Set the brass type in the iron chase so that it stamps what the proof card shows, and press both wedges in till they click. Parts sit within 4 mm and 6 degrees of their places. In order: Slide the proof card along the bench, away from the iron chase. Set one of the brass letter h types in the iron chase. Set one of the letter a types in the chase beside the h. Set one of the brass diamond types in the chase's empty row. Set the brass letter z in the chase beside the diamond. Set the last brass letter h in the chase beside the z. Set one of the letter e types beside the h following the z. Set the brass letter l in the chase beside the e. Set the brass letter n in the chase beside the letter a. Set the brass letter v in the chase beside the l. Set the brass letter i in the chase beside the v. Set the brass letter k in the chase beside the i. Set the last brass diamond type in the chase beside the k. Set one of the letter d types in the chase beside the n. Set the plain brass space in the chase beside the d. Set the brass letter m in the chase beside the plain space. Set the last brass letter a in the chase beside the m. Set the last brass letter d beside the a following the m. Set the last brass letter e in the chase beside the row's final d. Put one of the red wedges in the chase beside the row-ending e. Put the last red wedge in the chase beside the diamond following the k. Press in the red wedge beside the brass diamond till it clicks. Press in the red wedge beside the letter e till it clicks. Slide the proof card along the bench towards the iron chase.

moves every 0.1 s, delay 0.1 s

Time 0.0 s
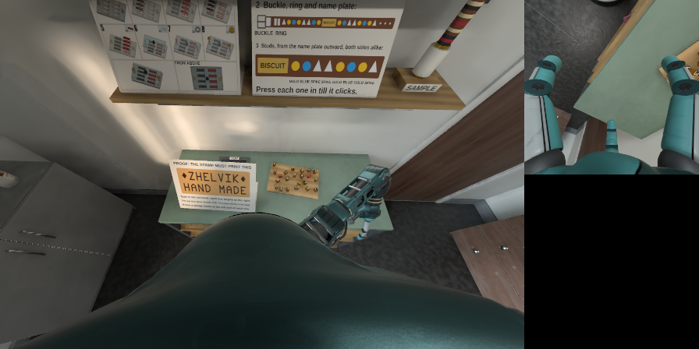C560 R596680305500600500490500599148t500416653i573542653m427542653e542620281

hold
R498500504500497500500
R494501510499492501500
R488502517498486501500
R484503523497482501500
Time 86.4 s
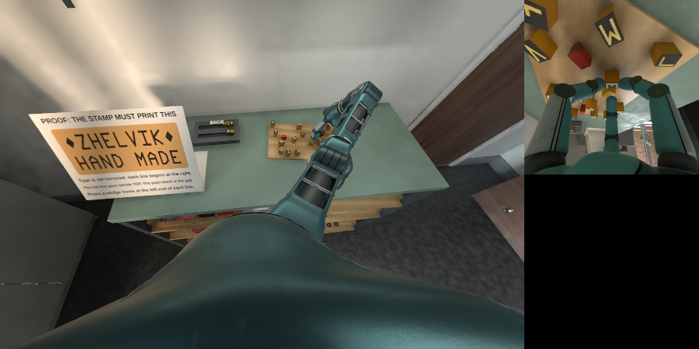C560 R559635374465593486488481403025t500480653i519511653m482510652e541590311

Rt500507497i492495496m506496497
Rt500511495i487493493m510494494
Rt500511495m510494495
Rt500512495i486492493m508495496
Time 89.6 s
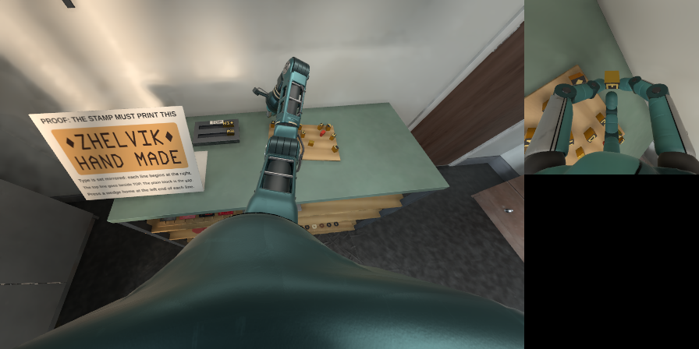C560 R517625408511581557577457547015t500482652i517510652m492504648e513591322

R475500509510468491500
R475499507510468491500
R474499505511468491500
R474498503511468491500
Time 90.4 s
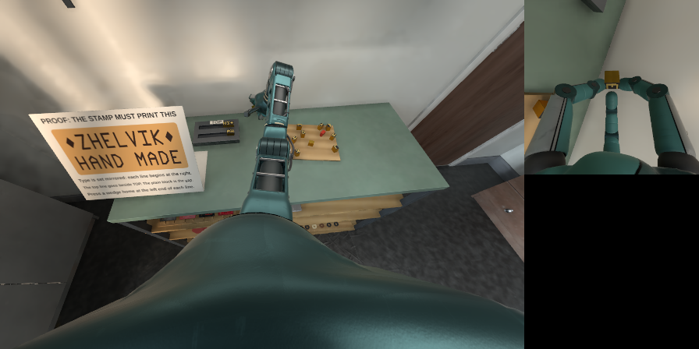C560 R495624413467564569501427568015t500482652i517510652m492504648e507593322

R475497497510469489500
R476497496510469489500
R476497495510469489500
R477497494511469489500
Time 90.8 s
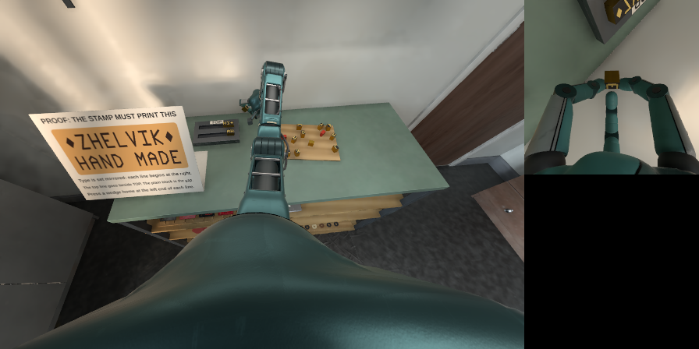C560 R484623412447561559462421548015t500482652i517510652m492504648e503592323

R477497493511469488500
R478498493511469487500
R478497492510469487500
R478498492510469487500
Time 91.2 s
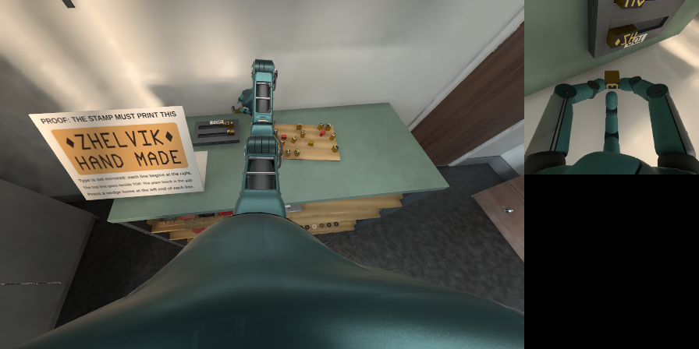C560 R474622409435564542434426512015t500482652i517510652m492504648e499592323

R479498492510469487500
R479498492510470487500
R480499492510470487500
R480500491510470486500
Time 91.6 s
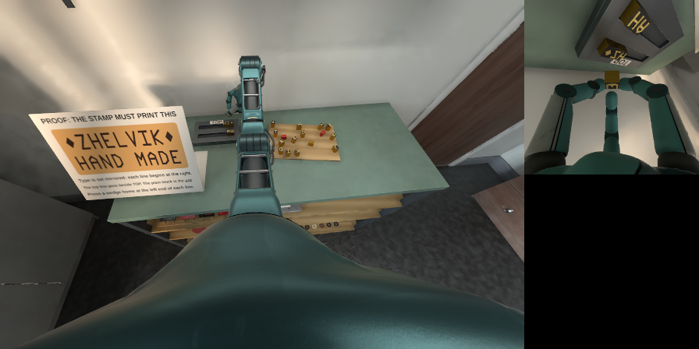C560 R465621405434572522425441470015t500482652i518510652m492504648e494590324

R481500491509470486500
R481501492509470485500t500508497i488495495
R481501492509470485500i488495495
R483501493508473486500i488495495
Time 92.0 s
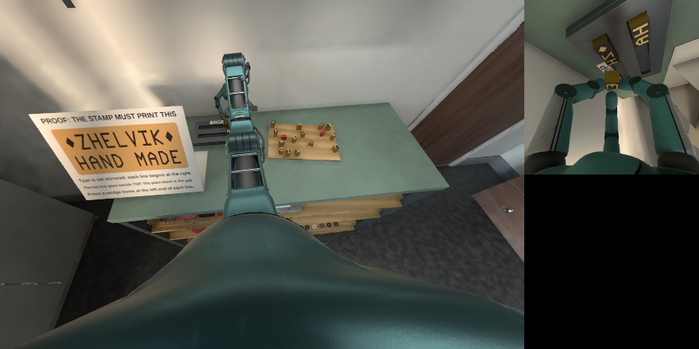C560 R457622401445584504437463432015t500481653i517510652m492504648e487589324

R486502494507477488500i489495495m499500500
R489504496506481490500i489495495
R492506497505485492500t500508497i490496496m499501501
R496509499503491495500i490496496
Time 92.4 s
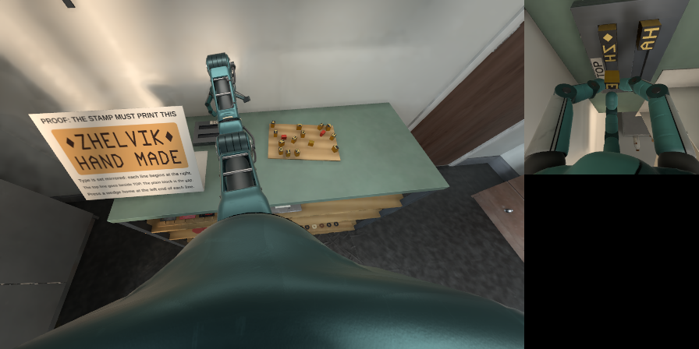C560 R452624398460592498458479412015t500481653i517510652m492505648e481588323

R499512500i490496496m499501501
R500508500t500507497i490496496
Rt500506497i491496496m499501500
R500500499i491497496
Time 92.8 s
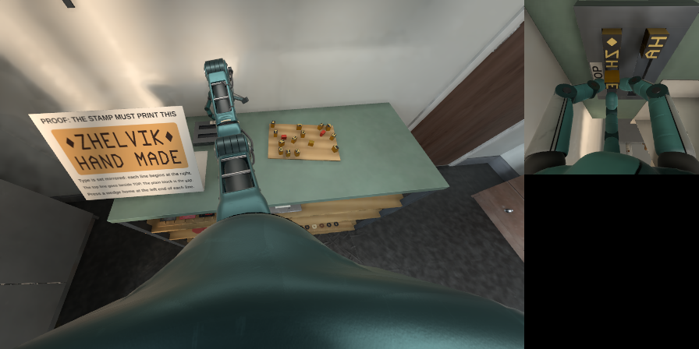C560 R451627398463593497462482409016t500481653i518510653m491505649e480590322

Ri492497497m498501501
Rt500507497i490496496m499500500
Rt500509496i488495494m502499499
R500504501499500500500i487494494m503498498
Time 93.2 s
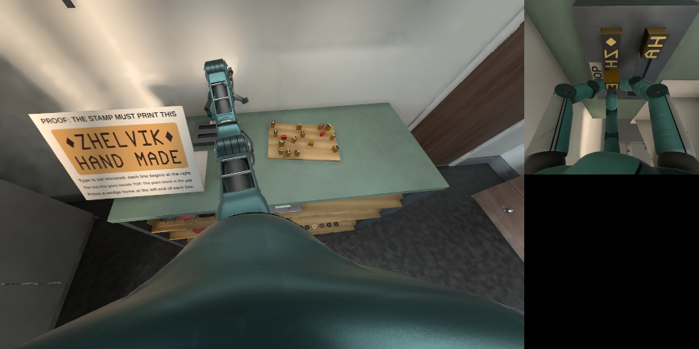C560 R451628398463593497462482409017t500481653i518510653m490506649e480590322

R500508501i487494494
R501510501499500500500t500510496i487494494m502499499
R501510500i487494494
R501508500i487494494
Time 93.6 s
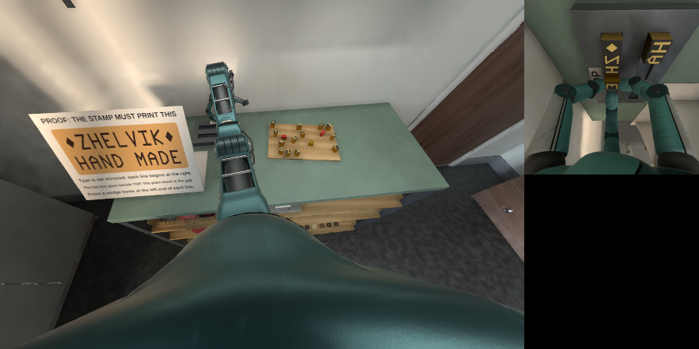C560 R451631398463593496462481410015t500481653i517510652m492504647e480590322

R502506500t500509496i488495494
R503504500i488495494
R503503500i488495495m499500501
R501502500i489495495
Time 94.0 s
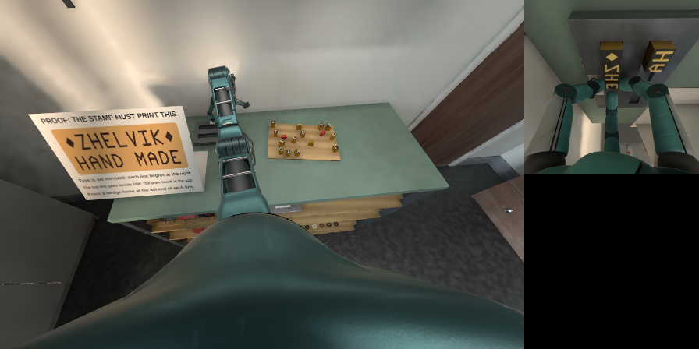C560 R452634398463593496462481410015t500481653i517510652m493504647e480591322

R500502500i489495495
Rt500508497i489495495
Ri489495495
Ri489496495m499500500
Ri489496495
Rt500506498i492497497
Rt500502499i497499499
Rt500499500i501500500
Rt500499500m499500500
Rt500498500i502501500m498501500
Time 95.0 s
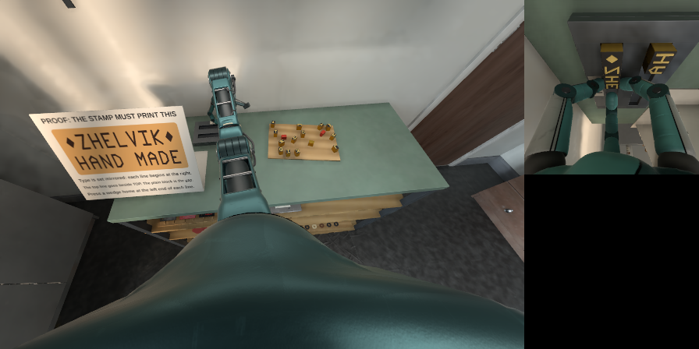C560 R452634399463593496462481410018t500480653i519511653m491505648e481591322

Rt500498500i502501500m497502501
Rt500495500i504502500m496502501
Rt500495500
Rt500495500i501501500m498501500
Rt500496500i499499500
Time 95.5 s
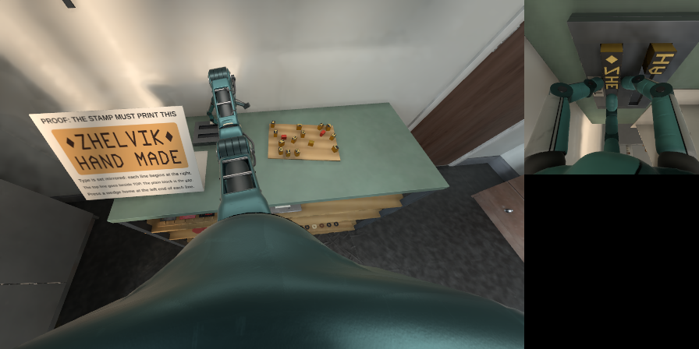C560 R452634399463593496462481410026t500476652i522513653m487507649e481591322

hold
hold
Rt500498501
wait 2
R500492500
R502484500
R510480500499501499500t500501500m497502501
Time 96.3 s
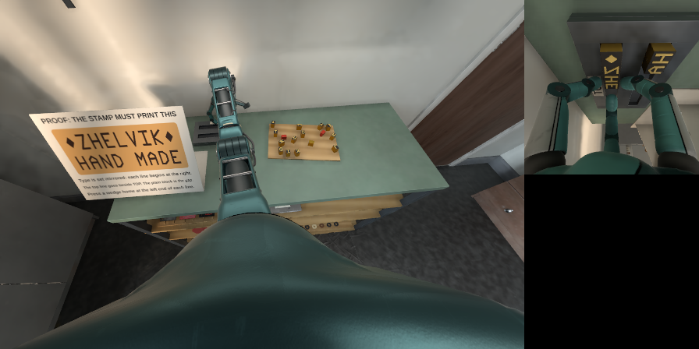C560 R452633398463593496462481410027t500474653i521512653m487507649e481591322

R522481498497502497500m495503503
R537486497496504495500t500502500m494504503
R550491495495506493500m495503503
R559496492493508492500m496502501
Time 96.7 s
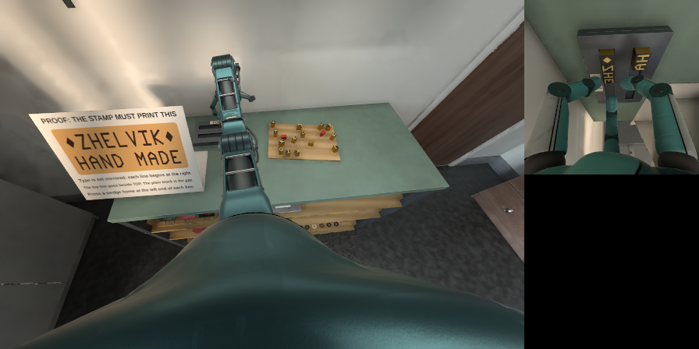C560 R461626398467594494458480411029t500475653i521512653m483510651e484588324

R562498491492509492500
R563499489493510492500
R564501488493510492500
R563502486494510493500
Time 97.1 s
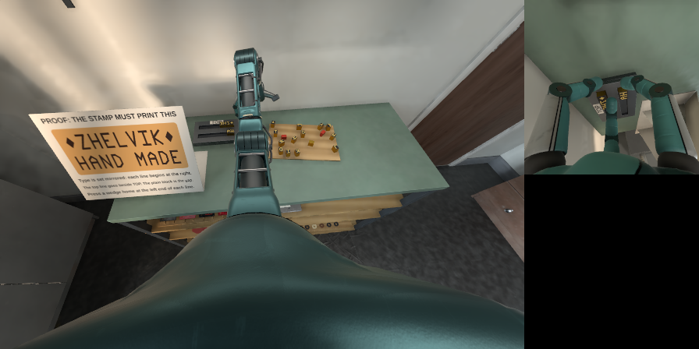C560 R487624394476596489445477420031t500475653i521512653m479512652e494589325

R563502486494511493500
R563502485495511492500
R563502484496511492500
R562502483497512493500
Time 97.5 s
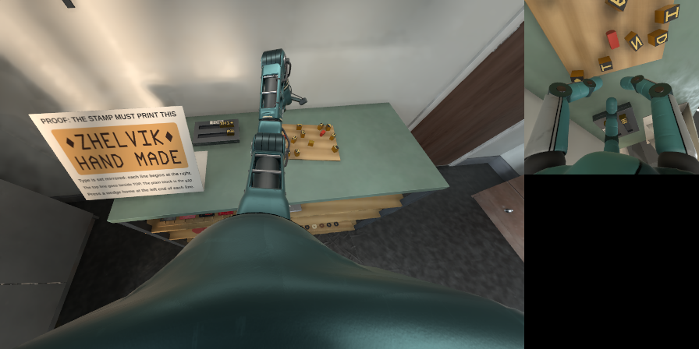C560 R514625387484597484430477432032t500475653i521512653m479512652e505590324

R562502483497512493500
R562501482498511492500
R562501481499511492500
R561501480500511491500
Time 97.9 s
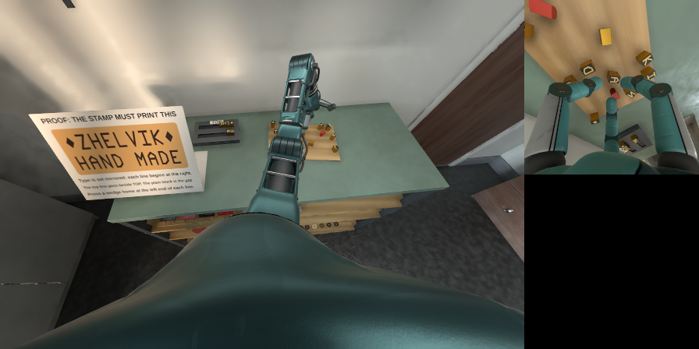C560 R540626380491598482418482446032t500475653i521512653m479512652e516591321

R560500480500511491500
R555500481500510492500
R549500482500508493500
R539502485501506493500
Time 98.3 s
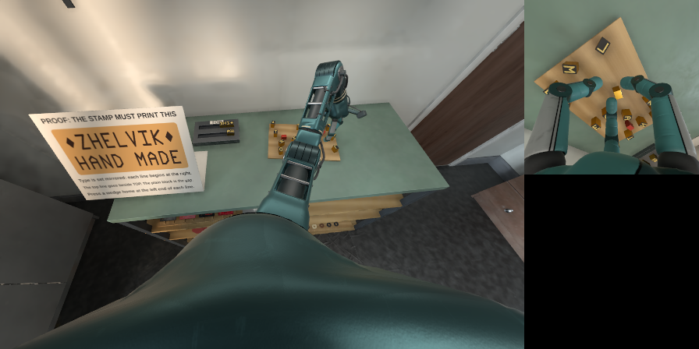C560 R566626371499599483409492460032t500475653i521512653m479512652e527592317

R529505488501505494500
R516509494
R505512498
R500509500
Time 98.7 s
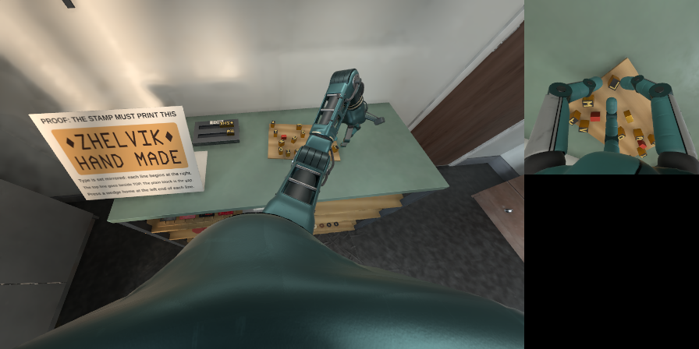C560 R579628366505598484406499466032t500475653i521512653m479512652e531594314

hold
hold
hold
R499504500
R499508501
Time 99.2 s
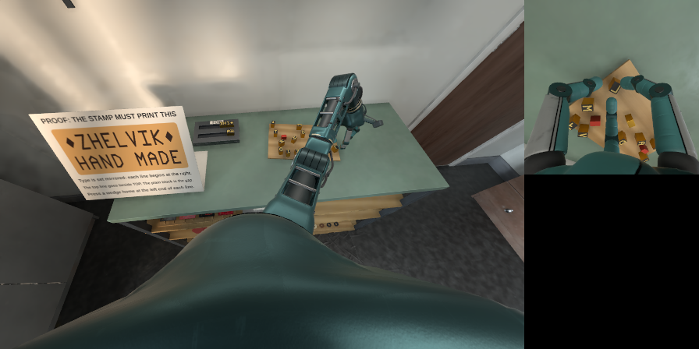C560 R579631366506598484406500466032t500475653i521512653m479512652e531595314

R499510501
R499510500
R499509499
R500507500t500504500i497498500m502499501
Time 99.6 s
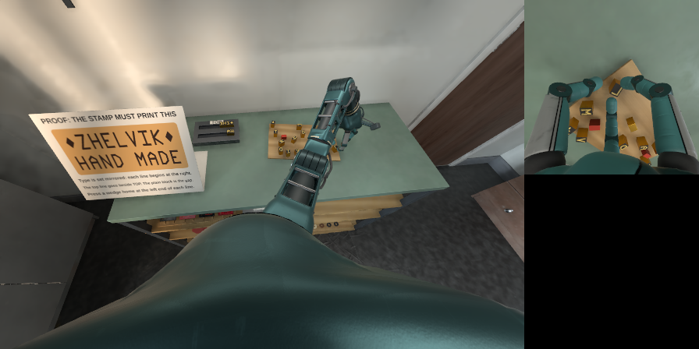C560 R578634366506598483406500466032t500475653i521512653m479512652e531597313

R500505500t500506500i495497500m504498501
R500504500t500506500m504498500
Rt500501499i499499499m501499499
Rt500503498i495497497m505497497
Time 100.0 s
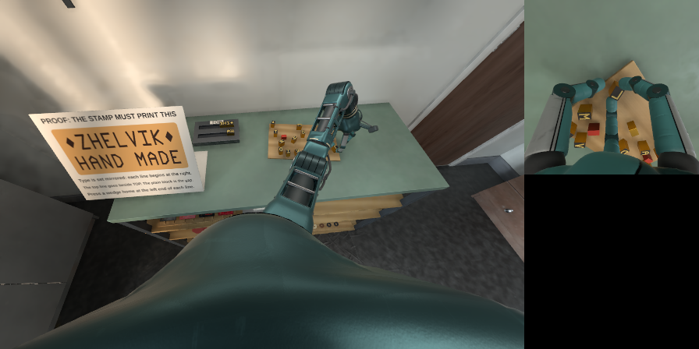C560 R578637366506598483406500466025t500481653i518510653m481511653e530598313

Rt500505497i491495495m509495495
Rt500509496i487492493m513492493
hold
hold
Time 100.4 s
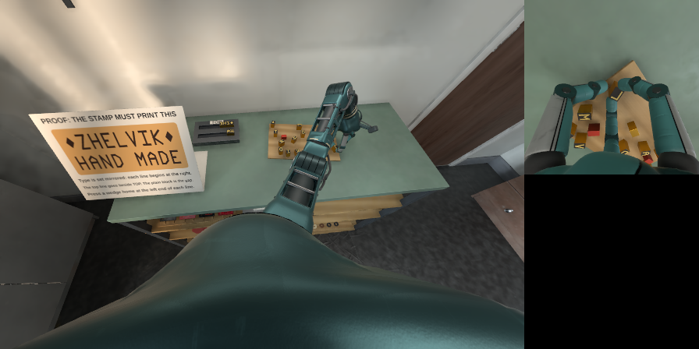C560 R578637366506598484406500466019t500486650i517510652m482510652e530598313

Ri488493494m513493494
hold
R500498500
R500495500
R500489500
